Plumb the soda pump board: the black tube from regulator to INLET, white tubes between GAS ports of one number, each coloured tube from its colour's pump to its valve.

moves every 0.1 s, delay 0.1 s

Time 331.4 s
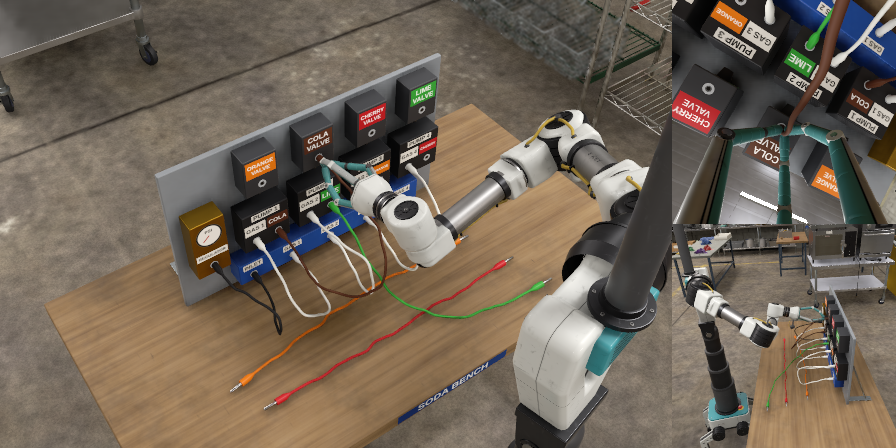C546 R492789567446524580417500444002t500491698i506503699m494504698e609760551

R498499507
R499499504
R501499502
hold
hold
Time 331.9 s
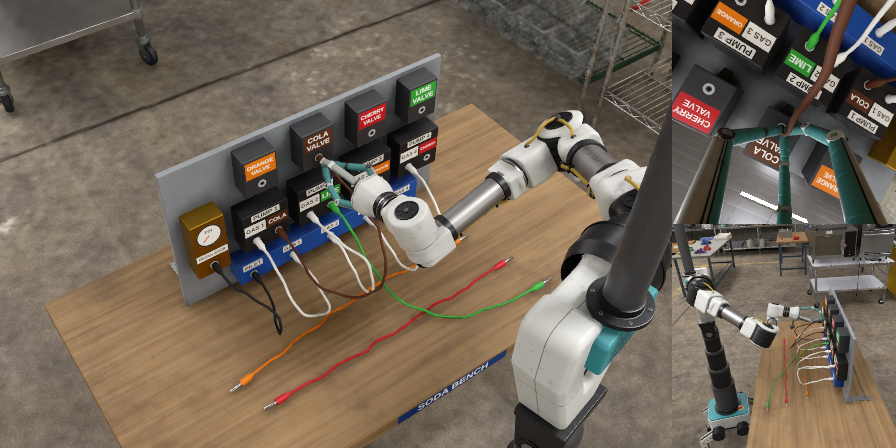C546 R492789567446524581417500444002t500491698i506503699m494504698e609760551

hold
hold
hold
hold
hold
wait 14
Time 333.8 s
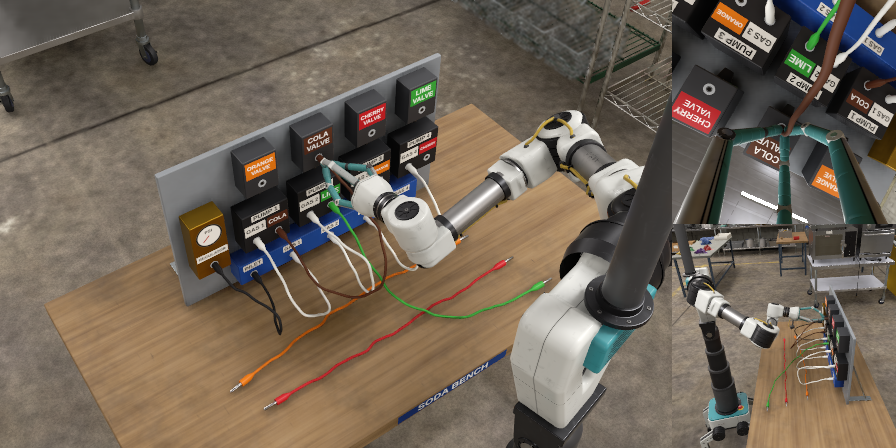C546 R492789567446524581417500444002t500491698i505503699m494504698e609760551

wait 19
Rt500523491i470482484m527483486
R499499503t500511495i483490491m515490492
Rt500493499i505502498m495502499
R500498501t500484501i517509500m484508501
R505496495t500482502i519510501m481509502
R511493484t500489502e503498501
R519488471499501499500t500498500i504502501m496502501e502499501
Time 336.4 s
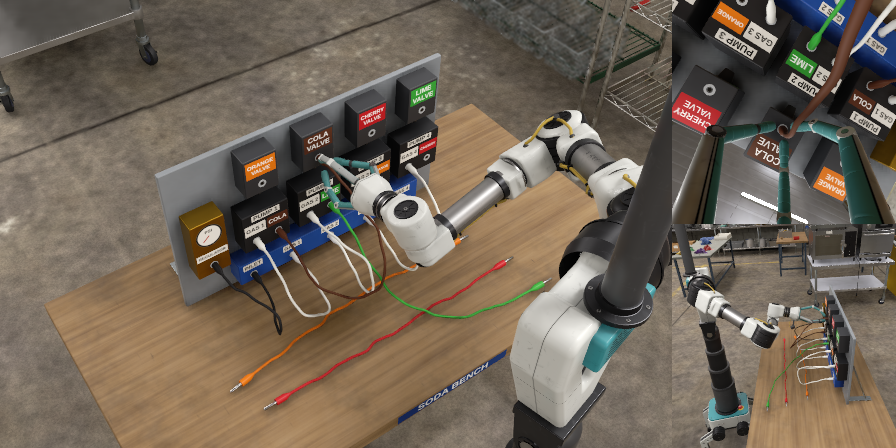C546 R492789568446524581417500445033t500476699i519511699m481511699e609760551

R523483463498503497500i499500501e496500500
R522481462493509491500e477502496
R518480465488515486500i499500500m501500500e459501493
R512484474488514485500
R507489482491510488500
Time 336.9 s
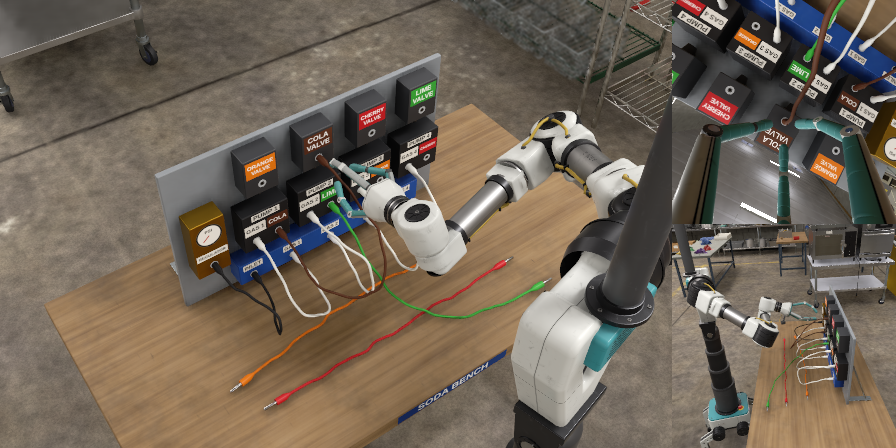C546 R500784556454533583413502451040t500474699i523513700m477513700e604761551

R501493486494505492500e478482501
R497495487496502495500e477448510
R501495493497504495500e476416515
R506494497495507492500e478419511
R510491497492509488500e482434505
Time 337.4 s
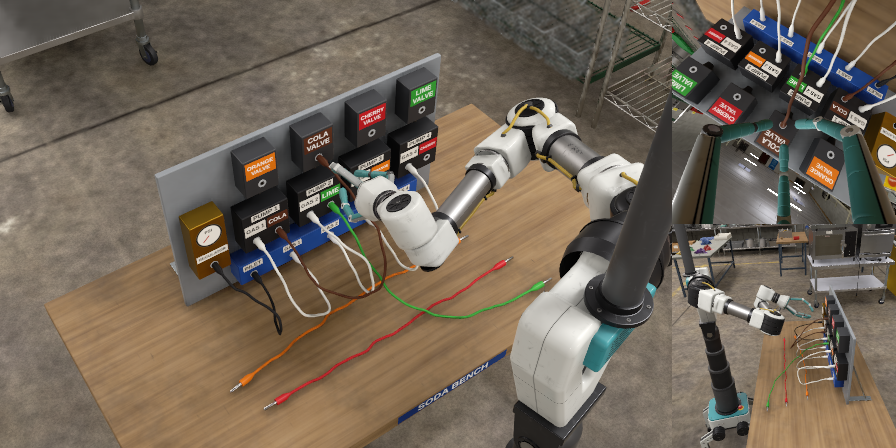C546 R501782550466545582410508458040t500474699i523513700m477513700e592749552

R510488492487509484500e485450500
R509485487483508481500e485451498
R509482484477505479500
R511479483472501479500e509432499
R513477483467497483500e526428501
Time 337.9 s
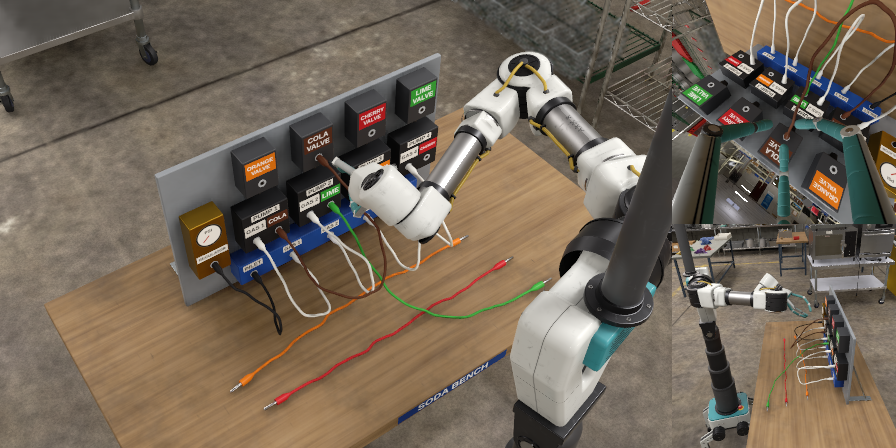C546 R506779547485564576408520465040t500474699i523513700m477513700e584726553

R514475484464494488500e540438504
R516476483463493493500e548465507
R515477484463492497500
R514477485468493500500
R513476484474495501500
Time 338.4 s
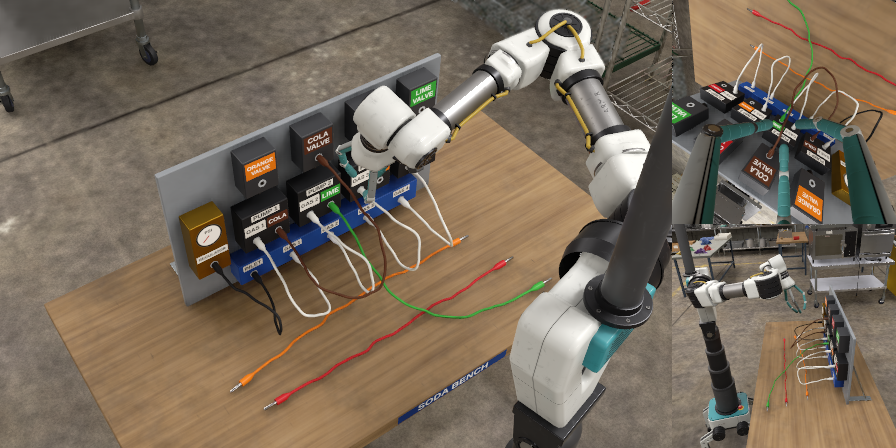C546 R512773539493592539415515450040t500474699i523513700m477513700e597706554

R512477484483497501500
R510479485
R506485489
hold
R501496496
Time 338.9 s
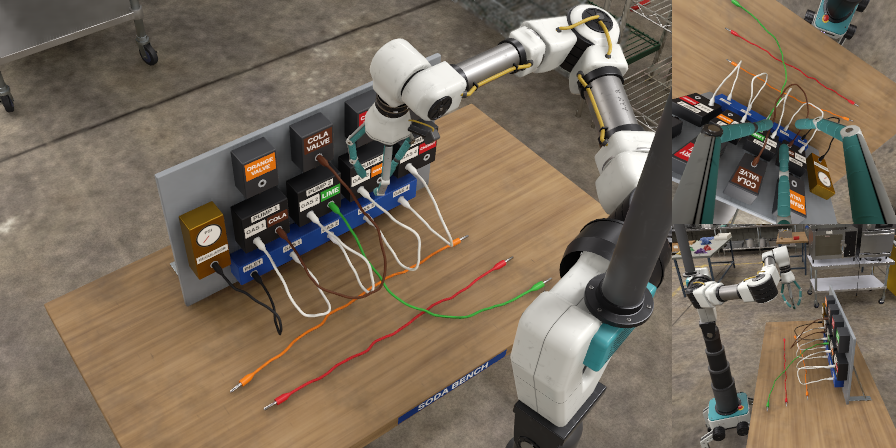C546 R516765532490598515417500444040t500474699i523513700m477513700e607705555

hold
hold
B501503504
B503514516
B505528531
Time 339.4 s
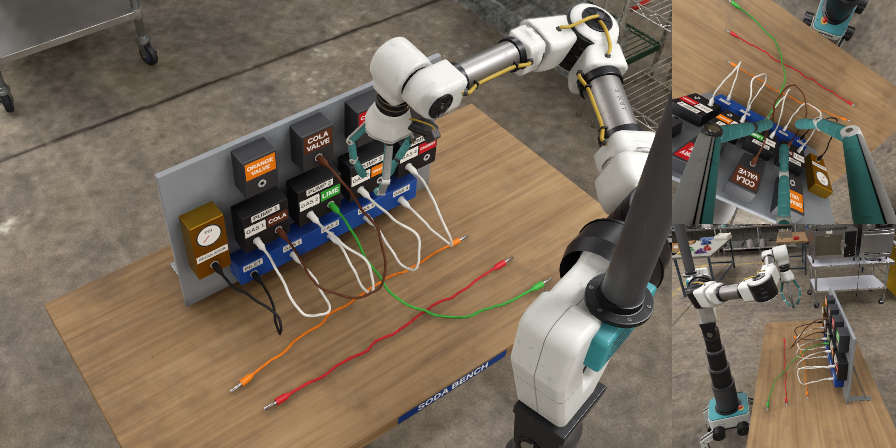C546 R515764531490598515417500444040t500474699i523513700m477513700e606704555

R494499494500500499500 B505535538
B505530532
B503515516
hold
hold
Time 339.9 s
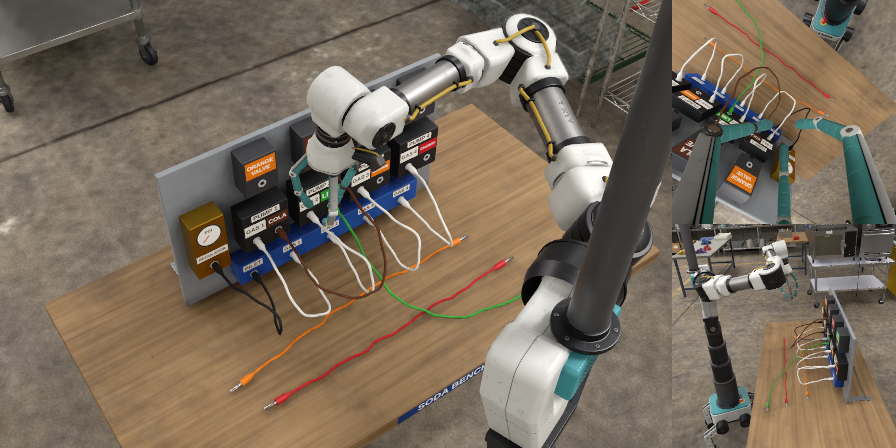C546 R490764511490598515423502436040t500474699i523513700m477513700e580704547

hold
hold
hold
hold
hold
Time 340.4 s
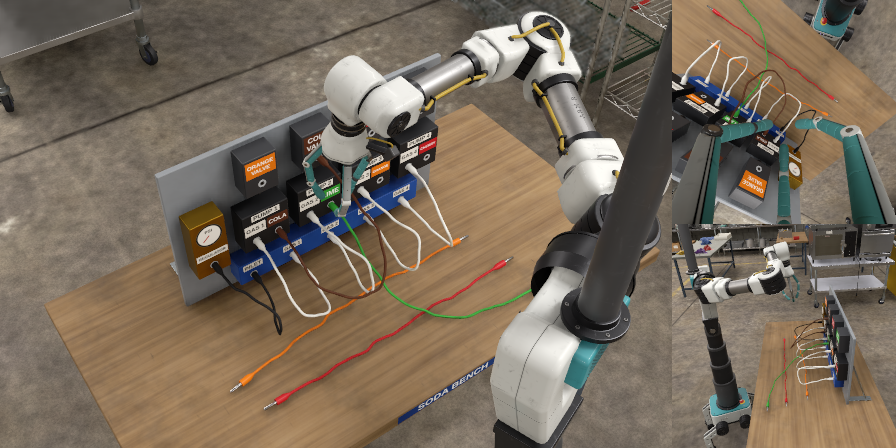C546 R496765518489599513423500436040t500474699i523513700m477513700e584705549

hold
hold
hold
hold
R496507496 B500500500
